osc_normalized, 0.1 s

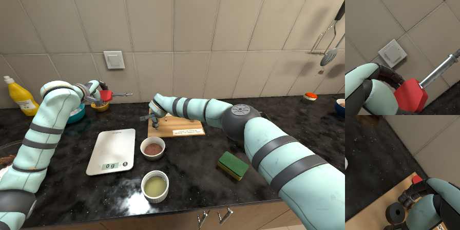R 656 25 22, -1 0 -100, 98 21 -1, 45, tips 13 11 105, 18 68 106, 4 69 106. L 661 226 195, 51 -17 -85, -86 -1 -51, 46, tips 8 -11 104, 18 -69 105, 3 -70 105. Base. Head -6 33. Camera 135 -7 498, 77 -8 -63, -10 -100 1

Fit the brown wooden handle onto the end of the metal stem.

[0.000, 0.000, 0.000, 0.000, 0.000, 0.000, 0.21, 0.003, 0.038, 0.000, 0.000, -0.019, 0.000, 0.000, -0.019, 0.000, 0.000, 0.000, 0.000, 0.000, 0.000, 0.000, 0.24, 0.000, 0.000, 0.000, 0.000, 0.000, 0.000, 0.000, 0.000, 0.000, 0.000, 0.000, 0.000, 0.000, 0.000]
